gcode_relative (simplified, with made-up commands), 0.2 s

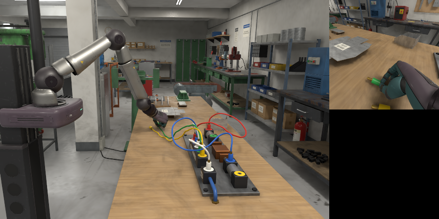R 506 401 16, -15 53 -84, 96 29 0, 0, tips 16 40 122, 17 53 123, 6 44 70, -10 40 62, -21 39 56. Base. Camera 604 -1061 450, -4 97 -22, 100 5 1

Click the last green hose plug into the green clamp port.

G91 G1 X-0.5 Y-0.7 Z-0.6 A-0.2 B0.5 C0.0 S0.0
M100 (thumb) -0.2 -4.0 1.6
M100 (index) -0.1 3.6 1.5
M100 (middle) 0.1 0.1 -2.3
M100 (ring) 0.0 -0.1 -1.5
M100 (little) 0.7 1.1 -1.3
